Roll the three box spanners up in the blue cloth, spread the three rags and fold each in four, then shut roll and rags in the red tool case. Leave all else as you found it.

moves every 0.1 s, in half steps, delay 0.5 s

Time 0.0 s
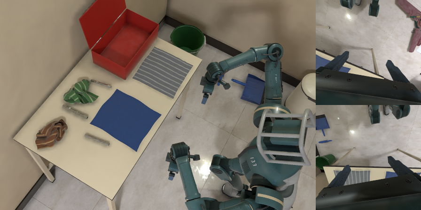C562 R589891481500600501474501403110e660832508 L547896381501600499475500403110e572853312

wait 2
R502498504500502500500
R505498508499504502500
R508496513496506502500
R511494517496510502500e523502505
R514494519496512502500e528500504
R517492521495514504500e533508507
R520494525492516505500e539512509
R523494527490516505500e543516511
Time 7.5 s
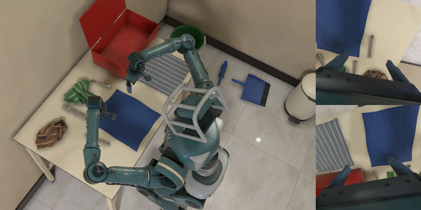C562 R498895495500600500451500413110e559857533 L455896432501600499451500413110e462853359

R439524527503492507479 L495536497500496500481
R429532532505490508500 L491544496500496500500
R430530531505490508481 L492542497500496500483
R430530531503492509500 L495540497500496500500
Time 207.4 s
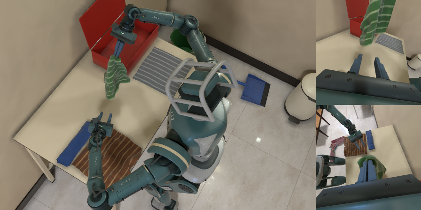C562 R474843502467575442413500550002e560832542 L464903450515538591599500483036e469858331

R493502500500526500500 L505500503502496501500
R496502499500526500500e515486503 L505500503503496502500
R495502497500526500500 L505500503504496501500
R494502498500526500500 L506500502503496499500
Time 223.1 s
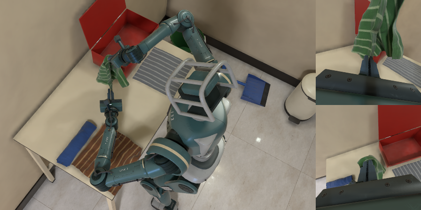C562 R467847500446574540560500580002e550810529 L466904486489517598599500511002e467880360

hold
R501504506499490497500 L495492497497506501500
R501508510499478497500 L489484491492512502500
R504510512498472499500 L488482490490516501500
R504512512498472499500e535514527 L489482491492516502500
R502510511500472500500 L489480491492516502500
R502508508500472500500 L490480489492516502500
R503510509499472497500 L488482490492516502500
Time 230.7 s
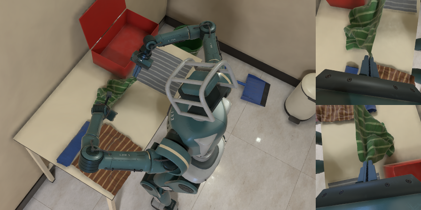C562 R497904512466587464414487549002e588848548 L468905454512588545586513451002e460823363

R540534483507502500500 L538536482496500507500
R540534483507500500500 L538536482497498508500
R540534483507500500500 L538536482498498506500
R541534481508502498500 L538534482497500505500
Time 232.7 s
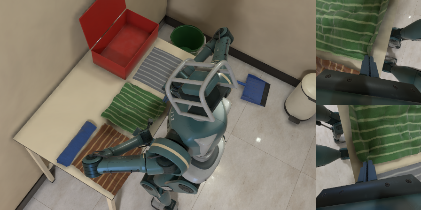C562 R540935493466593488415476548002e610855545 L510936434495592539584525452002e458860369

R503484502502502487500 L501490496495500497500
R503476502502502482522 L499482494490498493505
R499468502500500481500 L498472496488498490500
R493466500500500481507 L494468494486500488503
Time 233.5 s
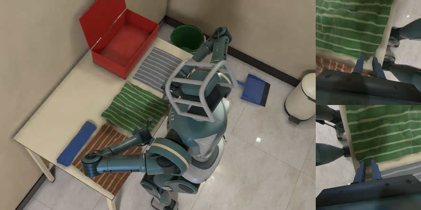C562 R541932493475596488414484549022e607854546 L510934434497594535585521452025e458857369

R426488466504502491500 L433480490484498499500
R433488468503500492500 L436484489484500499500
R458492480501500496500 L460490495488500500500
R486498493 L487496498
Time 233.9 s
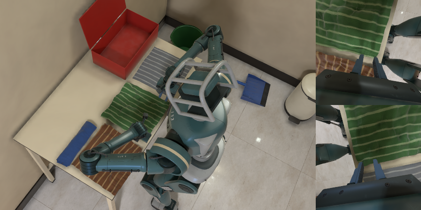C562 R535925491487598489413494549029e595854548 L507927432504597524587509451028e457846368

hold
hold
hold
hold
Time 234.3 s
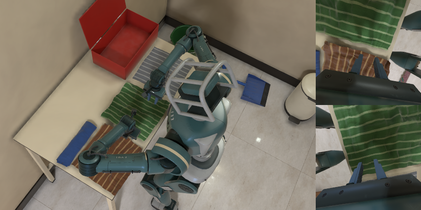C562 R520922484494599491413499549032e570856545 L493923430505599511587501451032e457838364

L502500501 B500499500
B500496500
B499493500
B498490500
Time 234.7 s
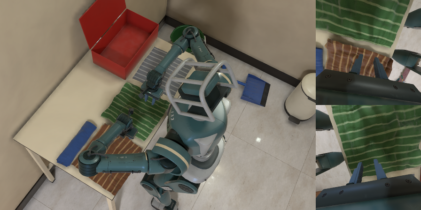C562 R518922483495599491413500550032e568856544 L491923430505599509587500451032e457837364

B498486500
B498483500
B497480500
B496477500
B496474500
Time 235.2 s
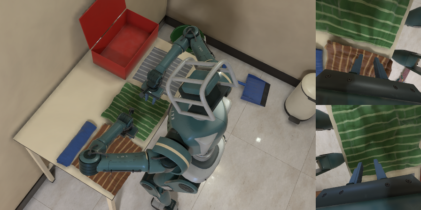C562 R519922484495599491413500550032e569856545 L492923431505599509587500451032e458837365

B496472500
B496470500
B495468500
B495466500
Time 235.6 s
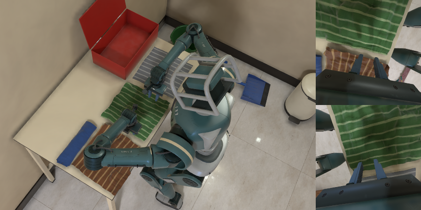C562 R523922490495599491413500550032e573856551 L496923437505599509587500451032e462837371

B495464500
B495463500
B494463500
B494463500
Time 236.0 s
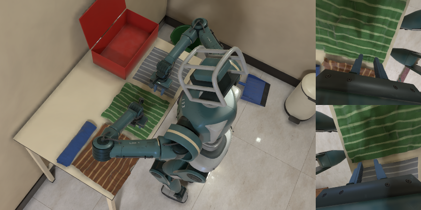C562 R531922500495599491413500550032e581856561 L504923447505599509587500451032e470837381

B494462500
B494462499
B494462499
B495463500
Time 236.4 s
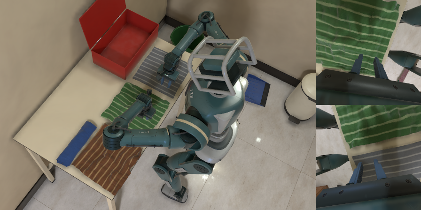C562 R541922513495599491413500550032e591856574 L514923460505599509587500451032e480837394

B495465500
B495467500
B495468500
B496470500
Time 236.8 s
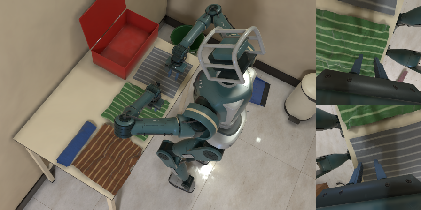C562 R551922526495599491413500550032e602856587 L524923473505599509587500451032e490837407

B496472500
B496474500
B496477500
B497481500
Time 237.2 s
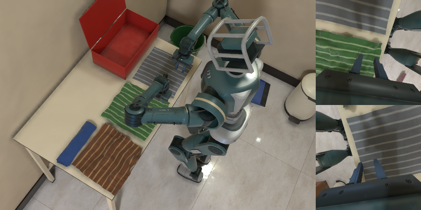C562 R561922539495599491413500550032e611856600 L534923486505599509587500451032e500837420

B498484500
B498487500
B498490500
B499493500
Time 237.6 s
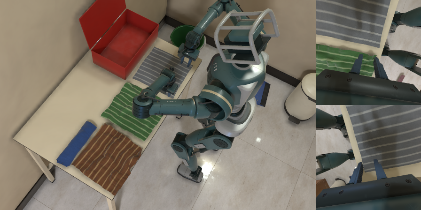C562 R569922549495599491413500550032e619856610 L542923496505599509587500451032e508837430

hold
hold
hold
hold
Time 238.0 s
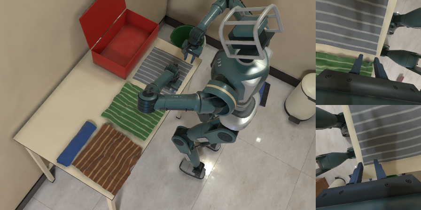C562 R574922555495599491413500550032e624856616 L547923502505599509587500451032e513837436

hold
R502524501 L504524501
R503548499 L512548500
R503552499 L512552500
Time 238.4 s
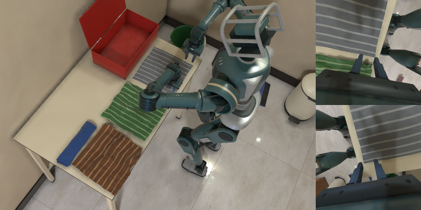C562 R575922556495599491413500550032e625856617 L548923503505599509587500451032e514837437

R502544501 L507546500
R502534501 L506536499
R500526500 L503528499
R500524500 L500522500
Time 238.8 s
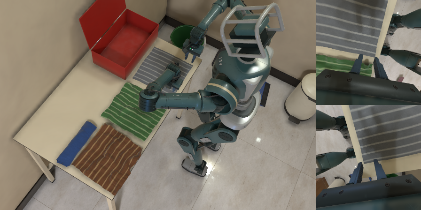C562 R575924556495599491413500550032e625857617 L548925503505599509587500451032e514838438

R500520500500498500500 L500520500
R501512498 L502512501
hold
hold
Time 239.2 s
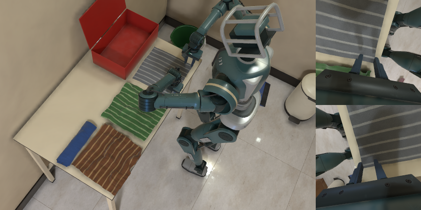C562 R576934556495599491413500550032e625862616 L550935503505599509587500451032e513845441

hold
hold
L498500499
R498498499
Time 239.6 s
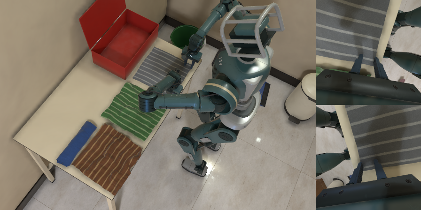C562 R576938556495599491413500549032e625864615 L551939503505599509587500451032e514848442

L498500499
hold
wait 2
R500502500 L500502500
R500506500 L500504500
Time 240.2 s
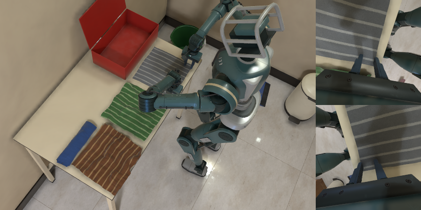C562 R576938556495599491413500549032e625864615 L551939503505599509587500451032e514848442

R500506500 L500506500
R500506500 L500506500
R500506500 L500506500
R500506500
R500506500
R500506500500500500494 L500506500500500500494
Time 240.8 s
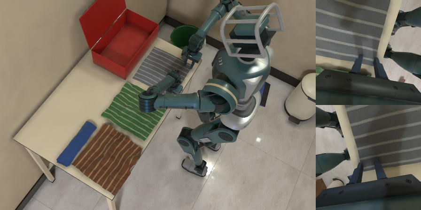C562 R575938556495599491413500549032e625864615 L550939503505599509587500451032e514848442

R499506502 L499504502
R496506502498500499490 L496504502500500500490
R495506504 L493506503
R494506506500502500494 L493506503500500500493
R492506505 L493504503
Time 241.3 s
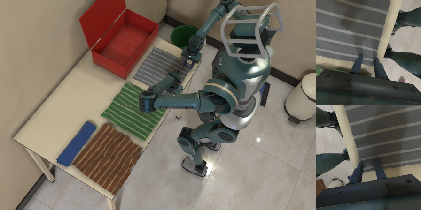C562 R575939556495599491413500549032e625865615 L550939503505599509587500451032e514848442

R495504504500500500494 L493504503500500500495
R494506506 L492506505
R496506507500500500495 L492504502499500502495
R494506506501500498495 L492504502499500502495
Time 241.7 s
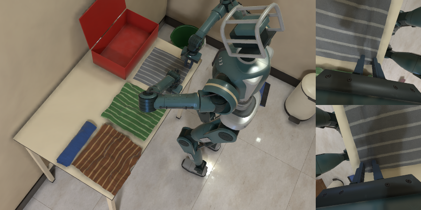C562 R575939556495599491413500549022e625864615 L550939503505599509587500451022e514848442

R496506507 L492506502
L494506501
R499506504500502500500
hold
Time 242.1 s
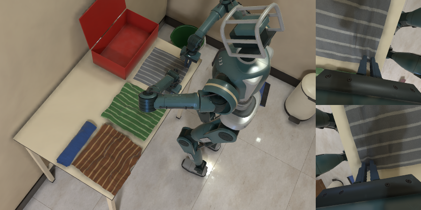C562 R573939557494599491413500549010e624864615 L549939504505599509587500451011e514848442

hold
hold
R515498495 L514498490
R530492486501500498500 L529492481498498499500
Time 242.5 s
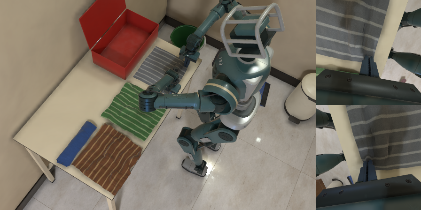C562 R572939558495599491413500549003e624864615 L548939505505599509587500450003e514848443

R541490481 L537490476
R541492481 L540492476
R539494480 L540496476
R539496480 L540498476
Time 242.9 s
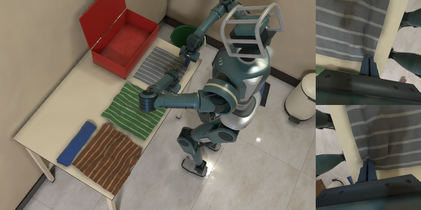C562 R573939557494599491413500549003e624864615 L548939505505599509587500451003e514848443

R539496480 L537496476
R536494481 L533494479500500500500e501502503
R525488488 L522488485
R512482496 L509480494
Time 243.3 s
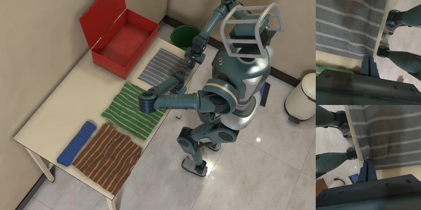C562 R581937553495599491413500549003e627865616 L556937500505599509587500451002e514849441

R497472505 L493472503
R485468512 L480466508
R476468515501500496500 L472466513497500498500
R472470517498500492500 L471468515494500494500
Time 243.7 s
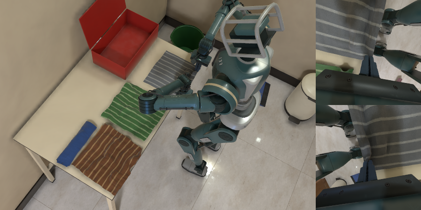C562 R589936548495599491413500549003e629866616 L564936495505599509587500451002e514851441

R470472521497500491500 L467470517494500491500
R470474521497500491500 L465474518495500490500
R467480521495500490500 L465478518493500488500
R464484522494500487500e479480499 L464484519492500487500
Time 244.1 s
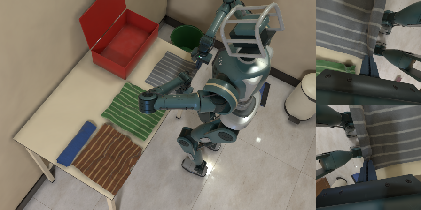C562 R588930549495599491413500549003e629863617 L562930496506599509587500451002e514847440

R464488522494500487500 L462488521492500487500
R461492523493500486500 L461492520493500486500
R461496523493500486500 L461496520491502485500e499500516
R462500521494500484500 L462502521491502485500e499504521
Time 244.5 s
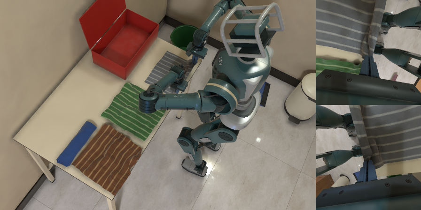C562 R581924553502599487413508549003e627859617 L556924500513599505587491452002e514841438

R464506522493500486500 L462508521492500487500e498512525
R464510522493500486500 L462510521492500487500e498518525
R464514522494498487500 L464514519493500486500e500516526
R464516522494498487500 L464518519493500486500
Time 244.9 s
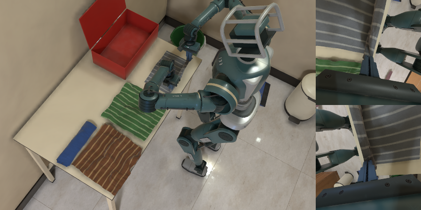C562 R573922557512597481415520549003e623857616 L548922504523597500586479452002e514840438

R465516520493500486500 L464516519493500488500
R466520519494500487500 L465520518493500488500
R468524520495500490500 L465524518493500488500
R469528518495500490500 L466526519494500491500
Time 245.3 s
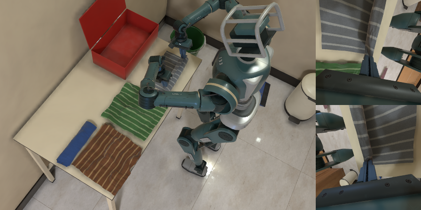C562 R566923562522594475418532547003e617857614 L540924509534594493582467454002e513842443

R469530518495500490500 L467526517495502492500
R473528516495500490500 L469524515495502492500
R483516511 L479516510496500495500
hold
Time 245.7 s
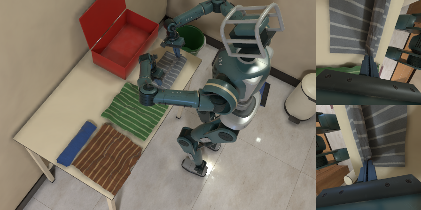C562 R559927566531590471421542545003e609861609 L533928513543590488579457456002e514847450

hold
R499500502
R498502503 L496500502502500501500
R496502509502500501500 L493502507502500504500
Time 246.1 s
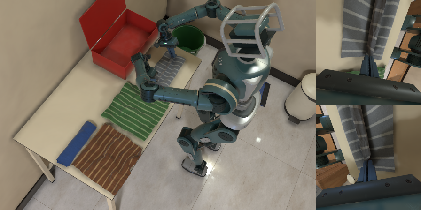C562 R553933569538586466425550543003e602865603 L526933516549586485575450458002e515854458

R493504514504500505500 L488502514503500507500
R491504518505500508500 L488502518505500508500
R491506518503498507500 L488504518506500509500
R491504518503498507500 L486504517506502509500
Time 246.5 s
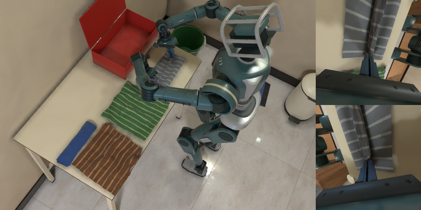C562 R553933569538586467425550543003e601865603 L526934516549586484575449458002e516855459

R492504516503500507500 L487504516505502508500
R495502511504500505500 L492502512
R498502506
hold
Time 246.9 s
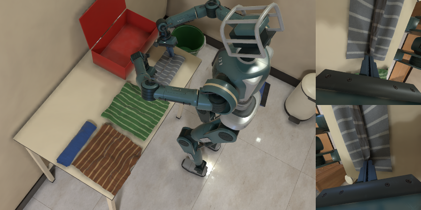C562 R551934572535588468423546544003e602865603 L525935519545588487577454457002e516854461

hold
R496500502500500500511 L494498501502500501511
R492498505501502503515 L491498503502500504515
R490498505503500509500 L487498508503500509500
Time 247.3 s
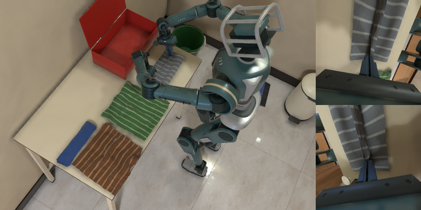C562 R550935575532590470421542544003e603864604 L523935522541590489579458455002e516854462

R486496507507500514517 L486496510507500514503
R482494510510500518500 L483494511511500517500
R480494508511500519517 L482492510512500518500
R482490510510500518500 L482488510511500519500
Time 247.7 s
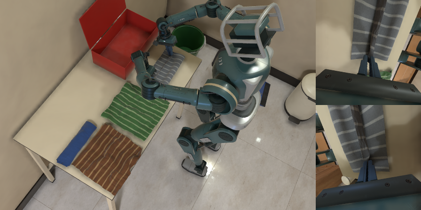C562 R550935575531590471421542545002e602864604 L522935522541591489579459455012e516854462

R486484507510500518505 L485484509510500518507
R492472505510500518500 L492474505509500515500
R499462502507500514505 L498462499507500514505
R503452499507500512500 L502452497507500514500
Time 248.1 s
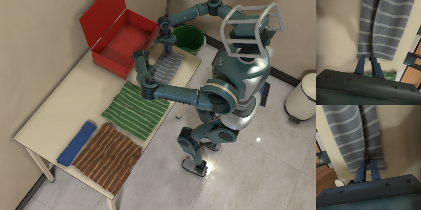C562 R546934577521595476417530547018e604863606 L519935524531595495583470453020e516852461

R507450497507500512500 L505450496507500512500e498456482
R507470497 L506468499e499472490
R500492500501500503500
R498502499 L500502500500500500500
